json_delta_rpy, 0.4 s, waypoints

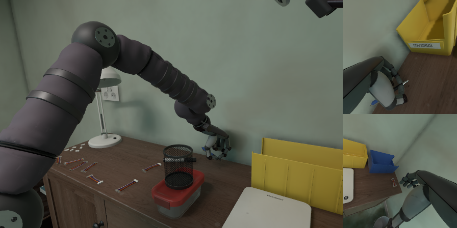R 565 18 1088, 0 0 -100, 100 0 0, 114, tips 15 -24 137, 21 109 141, 4 109 141, -13 110 136, -28 111 118. L 567 577 831, 2 -1 -100, -97 -22 -2, 0, tips 17 -31 121, 17 -50 123, 7 -38 66, -9 -37 57, -23 -35 52. Camera 280 -112 1198, 16 96 -24, 98 -18 -4

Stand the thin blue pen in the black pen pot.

{"right": {"position": {"x": 0.0, "y": -0.2, "z": 0.0}, "rotation": {"roll": 0.1, "pitch": -0.1, "yaw": 0.0}}, "left": {"position": {"x": -54.8, "y": -45.3, "z": 135.3}, "rotation": {"roll": -26.5, "pitch": -8.6, "yaw": 6.5}, "thumb": {"thumb_x": 0.0, "thumb_y": -4.6, "thumb_z": -1.5}, "index": {"index_x": 1.1, "index_y": 5.9, "index_z": -3.3}, "middle": {"middle_x": 0.0, "middle_y": -0.1, "middle_z": 0.0}, "ring": {"ring_x": 0.0, "ring_y": -0.1, "ring_z": 0.0}, "little": {"little_x": 0.0, "little_y": 0.0, "little_z": -0.1}}}
